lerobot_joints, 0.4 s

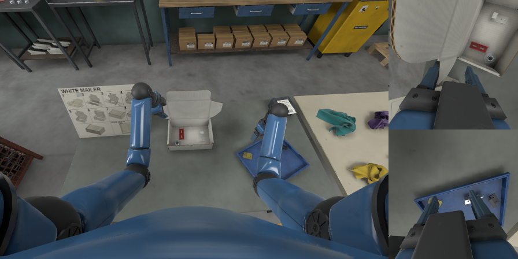R joints 18 18 88 0 -106 -41, 521 -361 88, 0 0 -100, 38 -93 0, 76. L joints -1 22 99 10 -99 -74, 621 163 198, 35 -18 -92, -93 -21 -31, 63. Torso joints 729. Base. Head 0 58. Camera 99 0 841, 53 0 -85, 0 -100 0
{"right_j1.pos": 18.4, "right_j2.pos": 18.3, "right_j3.pos": 87.5, "right_j4.pos": 0.2, "right_j5.pos": -105.8, "right_j6.pos": -40.5, "right_grip.pos": 81, "left_j1.pos": -1.5, "left_j2.pos": 22.2, "left_j3.pos": 98.7, "left_j4.pos": 10.1, "left_j5.pos": -99.5, "left_j6.pos": -74.3, "left_grip.pos": 67, "t1.pos": 729.3, "forward.pos": 0.0, "left.pos": 0.0, "turn_left.pos": 0.0, "pan.pos": 0.0, "tilt.pos": 58.1}

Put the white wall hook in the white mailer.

{"right_j1.pos": 27.5, "right_j2.pos": 20.0, "right_j3.pos": 82.4, "right_j4.pos": 0.0, "right_j5.pos": -102.4, "right_j6.pos": -54.0, "right_grip.pos": 81, "left_j1.pos": -1.5, "left_j2.pos": 22.2, "left_j3.pos": 98.6, "left_j4.pos": 10.1, "left_j5.pos": -99.5, "left_j6.pos": -74.4, "left_grip.pos": 66, "t1.pos": 729.3, "forward.pos": 0.1, "left.pos": 0.0, "turn_left.pos": 0.0, "pan.pos": 0.1, "tilt.pos": 58.1}
